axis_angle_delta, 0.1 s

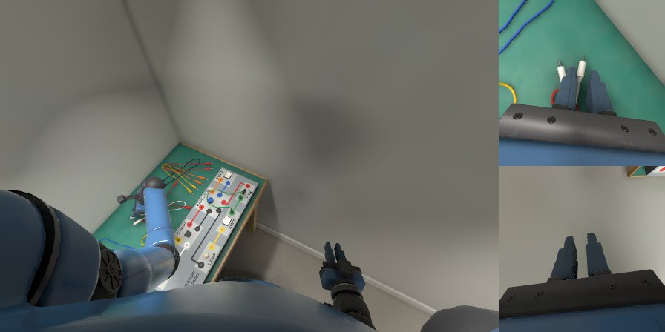R 284 -216 255, 87 0 -49, 0 100 0, 18. L 361 567 46, -26 58 -77, 91 41 0, 19. Base. Camera 101 11 900, 57 9 -82, 16 -99 0

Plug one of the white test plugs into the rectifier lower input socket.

right position: 0.0 0.0 0.0
left position: -0.1 0.2 -0.3; rotation: 0.85 0.44 -0.30 0.8
base: 0.0 0.0 0.0
